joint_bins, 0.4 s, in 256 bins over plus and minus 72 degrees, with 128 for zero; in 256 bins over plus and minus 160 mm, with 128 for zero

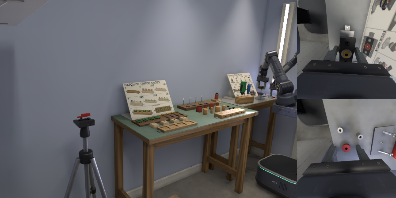R joints 14 26 2 117 -34 38 -75, 389 -291 20, -1 0 -100, 100 0 -1, 62. L joints -39 48 2 82 -19 65 -38, 438 -89 126, 0 0 -100, 100 1 0, 56. Torso joints 515. Base. Camera -902 2296 548, 81 -54 -23, -55 -84 2

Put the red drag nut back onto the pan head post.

128 129 127 128 127 126 129 102 128 128 128 128 128 128 128 104 128 128 128 128
